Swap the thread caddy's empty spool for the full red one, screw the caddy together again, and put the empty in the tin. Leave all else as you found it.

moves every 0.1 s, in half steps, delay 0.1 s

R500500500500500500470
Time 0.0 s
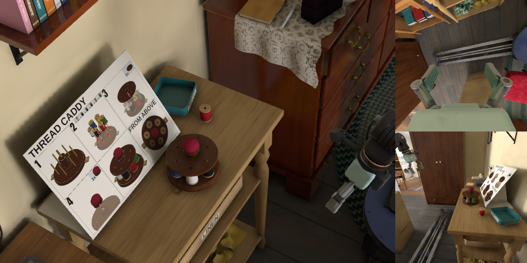C548 R563794464467594500566524572096e596749483

R491502507496512500500
R476506520490530497500
R457512536482554494500
R440518549474576494500
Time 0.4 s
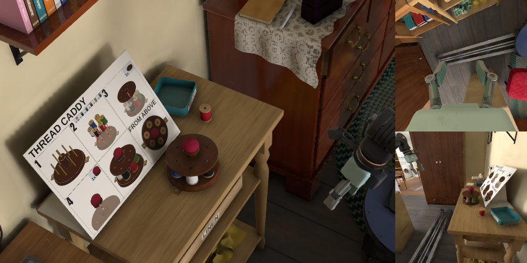C548 R560794466467595500573525563066e595749484

R429520556470592493500
R423522560471598491500
R422522562471600491500
R422522562473600492500
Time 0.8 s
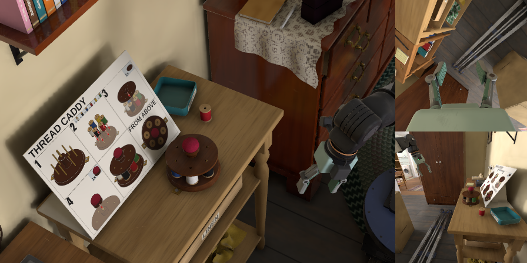C548 R546798478473596500596527502066e579752493

R424520562472600494500
R424520562475600492500
R424522564477602492500
R422522563479602492500
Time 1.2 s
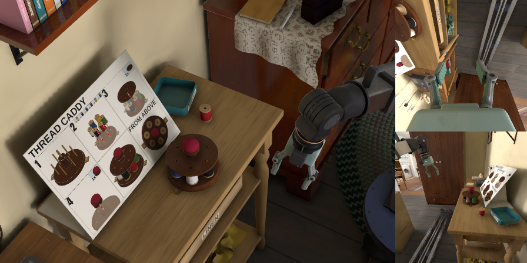C548 R534802487477597499583519448066e568753500

R422520562481602492500
R422520562481602492500
R422522562483602492500
R424522562483604492500
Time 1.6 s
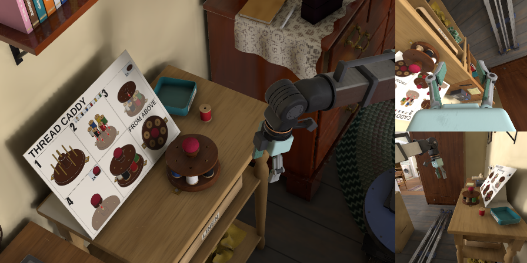C548 R520806498483598500536506407066e553756509

R424520562485604493500
R424520562485604493500
R422522562487602491500
R422522562489604491500
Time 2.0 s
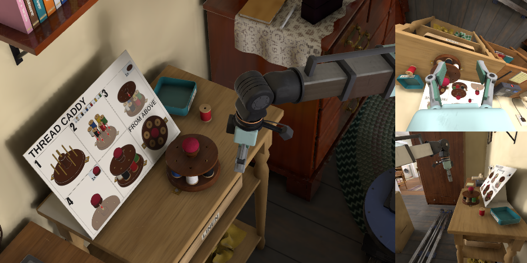C548 R504810511488599499466495406066e534759520

R422522562491604491500
R422520562493604493500
R422520562495604494500
R422520562495604492500
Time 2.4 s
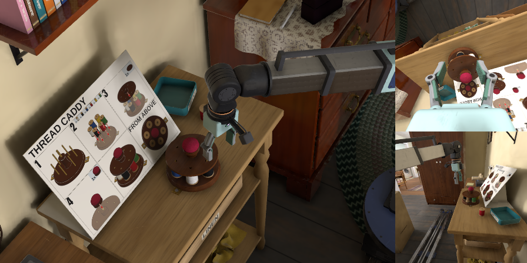C548 R490814522493600500416494446066e518762528

R424522562495602492500
R427520560497600492500
R439516551499584494500
R453512538500564496500
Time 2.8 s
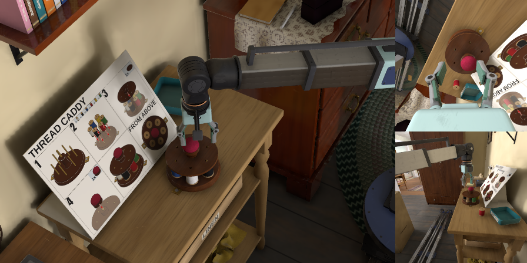C548 R477817532499600500400499504066e502764537

R472508522500540498500
R487504511
hold
hold
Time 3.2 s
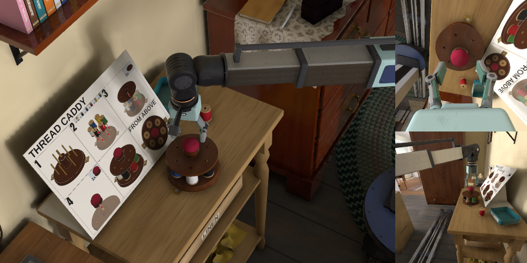C548 R474818535500600500402500522066e498765540

R500502500500500500494
R502514496
R505530492
R505544492
R502548496
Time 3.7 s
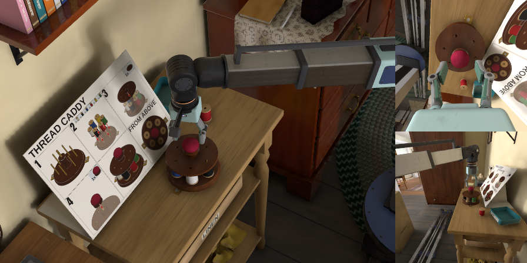C548 R474822534500600500402500522060e499769539

R502542500
R500530500
R500516500
R500510500
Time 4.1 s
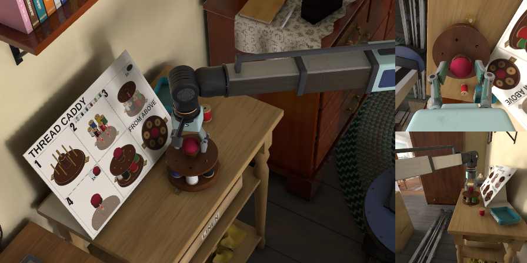C548 R474828534500600500402500522060e499774539

hold
hold
R500500500500500500460
R500500500500500500460
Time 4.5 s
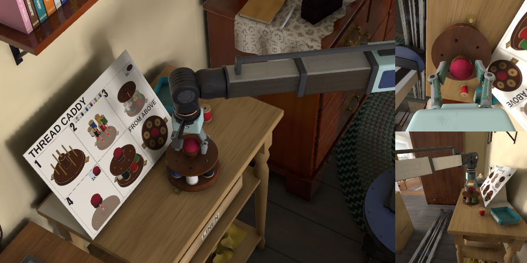C548 R474829534500600500402500522060e499775539

R500500500500500500460
R500502500500500500460
R500502500500500500490
R500502500500500500490
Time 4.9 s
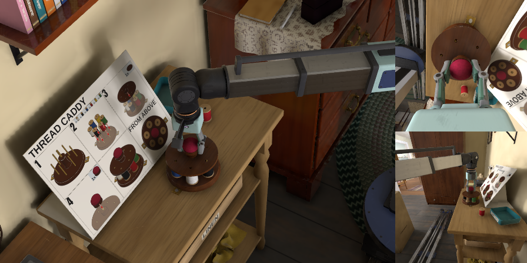C548 R474829534500600500402500522043e499775539

R500502500500500500490
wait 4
R500502500500456500500
R500502500500412500500
R500502500500380500500
R500502500500372500500
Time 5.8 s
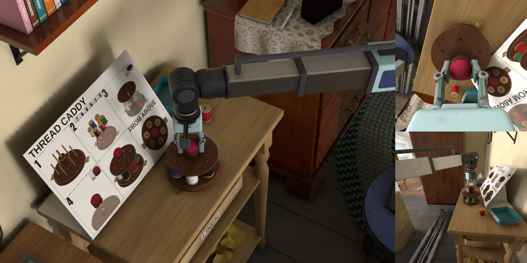C548 R474829534500600500400500490043e499775539

R500502500500370500500
R500502500500370500500
R500502500500370500500
R500502500500370500500
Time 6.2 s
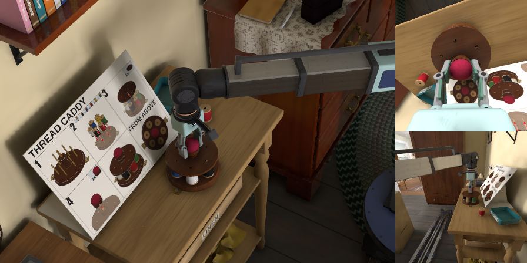C548 R474829534500600500445500416043e499775539

R500502500500370500500
R500502500500370500500
R500502500500370500500
R500502502500370500500
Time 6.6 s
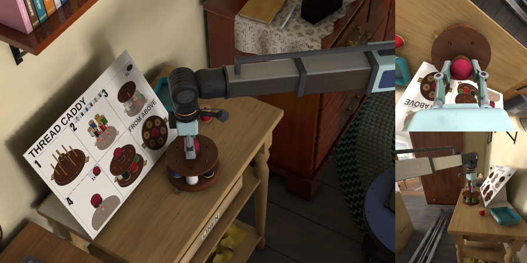C548 R474829534500600500521500402043e498775539

R500502502500370500500
R500502502500370500500
R500502502500370500500
R500502502500370500500
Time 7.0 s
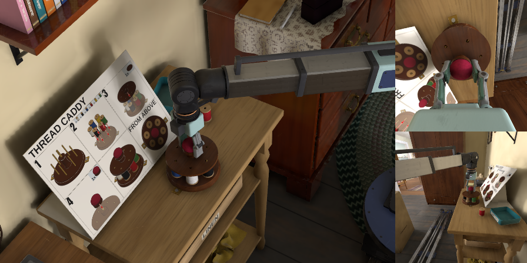C548 R474829534500600500585500447043e499775539

R500502502500370500500
R500502502500370500500
R500502502500370500500
R500502502500370500500
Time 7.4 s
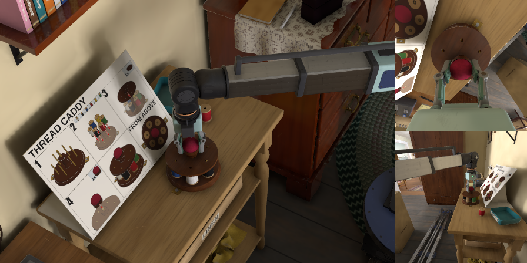C548 R474829534500600500597500523043e499775538

R500502502500370500500
R500502502500370500500
R500502502500370500500
R500502502500376500500
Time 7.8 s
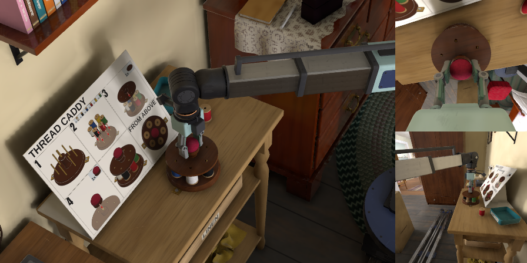C548 R474829534500600500560500580043e499775538

R500502500500400500500
R500502500500430500511
R500502500500462500500
hold
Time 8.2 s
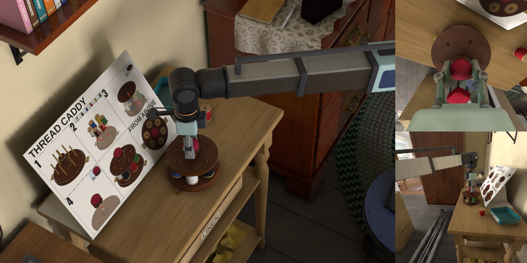C548 R474829534500600500507500600047e499775539

hold
hold
hold
R500500500500546500500
R500500500500594500500
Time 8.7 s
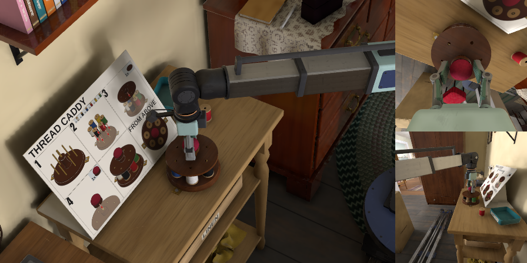C548 R474829534500600500503500600054e499775538

R500500500500626500500
R500500500500634500500
R500500500500634500500
R500500500500634500500
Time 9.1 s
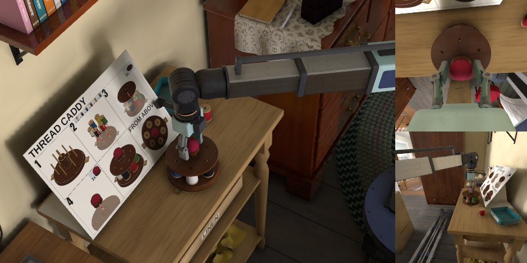C548 R474829534500600500563500578054e499775539

R500500500500634500500
R500500500500634500500
R500500500500636500500
R500500500500636500500
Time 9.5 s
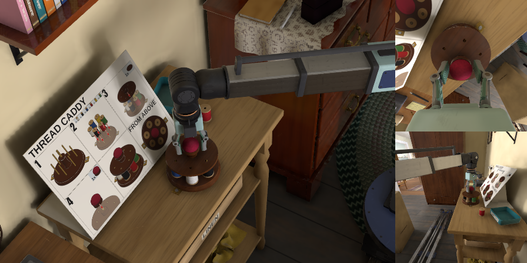C548 R474829534500600500600500496054e499775539

R500500500500636500500
R500500500500634500500
R500500500500634500500
R500500502500634500500
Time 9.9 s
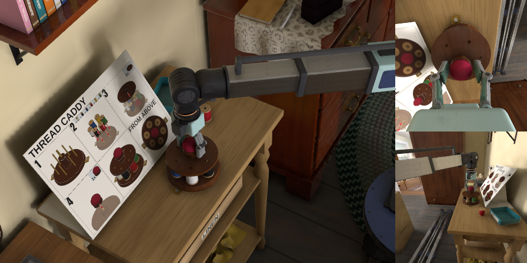C548 R474829534500600500571500430054e499775539

R500500502500634500500
R500500500500634500500
R500500500500634500500
R500500500500636500500
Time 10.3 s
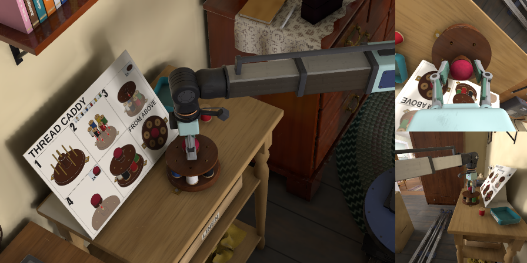C548 R474829534500600500486500401054e499775539

R500500500500636500500
R500500500500636500500
R500500500500634500500
R500500500500634500500
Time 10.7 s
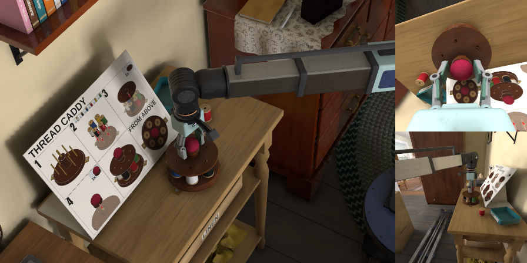C548 R474829534500600500417500444054e499775539

R498500500500634500500
R498500500500634502500
R500500500500634502500
R500500500500626500460
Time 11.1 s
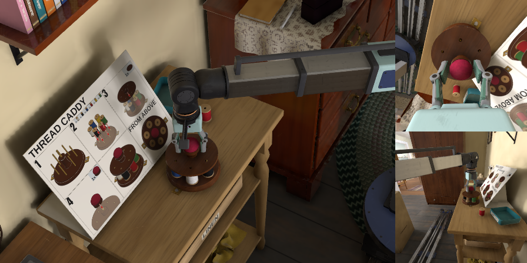C548 R474829534500600500401500513054e499775539

R500500500500584500460
R500500500500534500460
R500500500500490500460
R500500500500466500490
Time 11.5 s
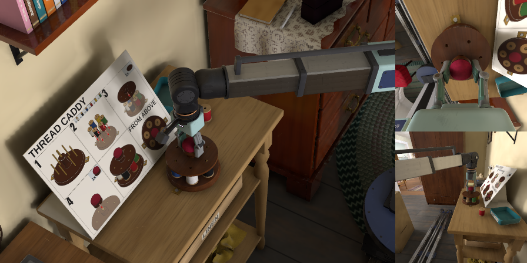C548 R474829534500600500423500563043e499775539

R500500500500432500490
R500500500500402500490
R500500500500380500500
R500500500500374500500
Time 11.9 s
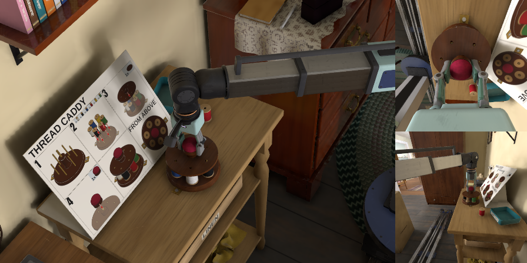C548 R474829534500600500403500524042e499775539

R500500500500374500500
R500500500500374500500
R500500500500372500500
R500500500500372500500
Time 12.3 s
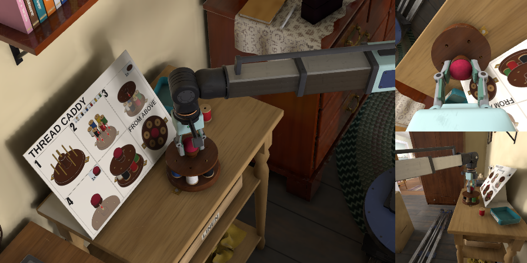C548 R474829534500600500414500449042e499775539

R500500500500372500500
R500500500500372500500
R500500500500372500500
R500500500500374500500
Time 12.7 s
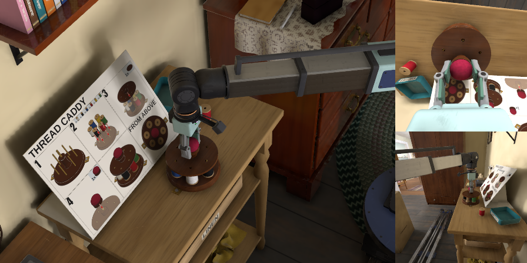C548 R474829534500600500476500403042e499775539

R500500502500374500500
R500500502500372500500
R500500500500372500500
R500500500500372500500
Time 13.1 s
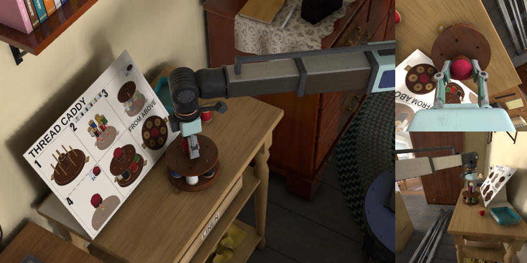C548 R474829534500600500552500414042e499775539

R500500500500372500500
R500500500500372500500
R500500502500374500500
R500500502500374500500
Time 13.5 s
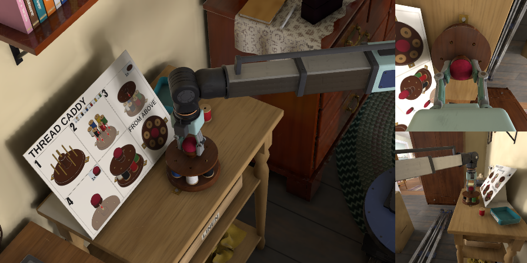C548 R474829534500600500597500476042e499775539

R500500502500372500500
R500500502500372500500
R500500500500372500500
R500500500500374500500
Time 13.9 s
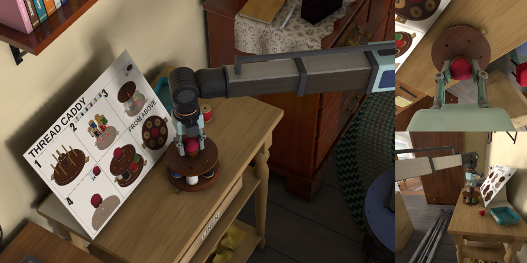C548 R474829534500600500590500543042e499774539

R500500502500372500500
R500500502500378500500
R500500502500402500500
R500500502500432500511
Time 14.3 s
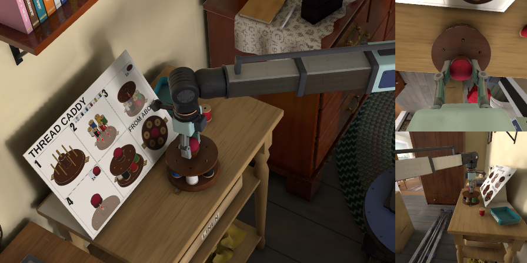C548 R474829534500600500534500594042e499774539

R500500500500464500500
hold
R500502500500496500500
hold
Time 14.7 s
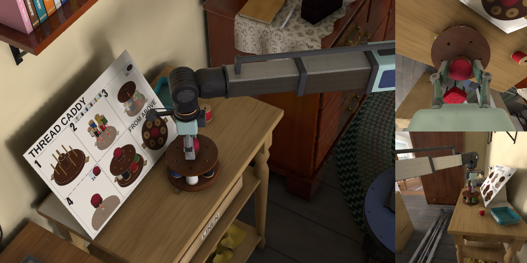C548 R474829534500600500504500600053e499774539

hold
hold
R500500500500546500500
R500500500500592500500
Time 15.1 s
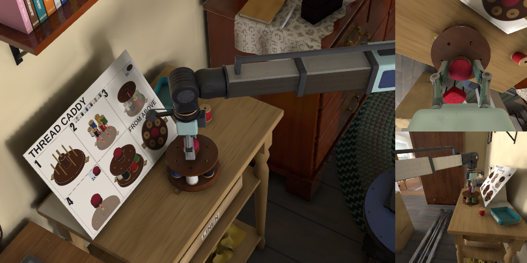C548 R474829534500600500504500600053e499775539

R500500500500626500500
R500500500500634500500
R500500500500636500500
R500498500500634500500
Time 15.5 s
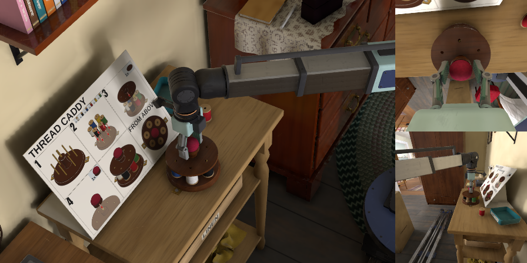C548 R474829534500600500571500571053e499775539

R500498500500634500500
R500500500500634500500
R500500500500636500500
R500500500500636500500
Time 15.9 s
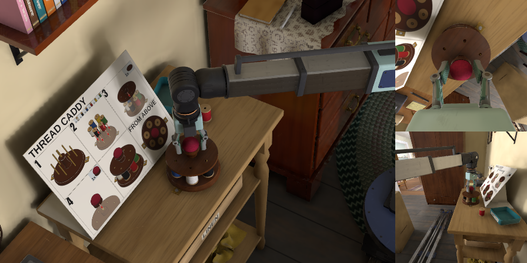C548 R474829534500600500600500496053e499775539

R500500500500634500500
R500500500500634500500
R500500500500634500500
R500500500500636500500
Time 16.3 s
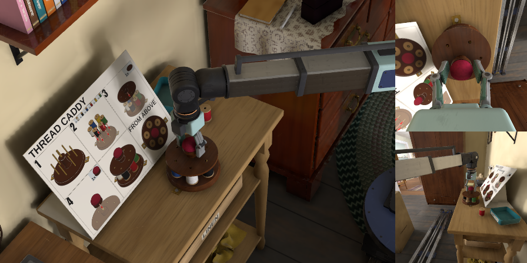C548 R474829534500600500572500430053e499775539

R500500500500634500500
R500500500500634500500
R500500500500634500500
R500500500500636500500
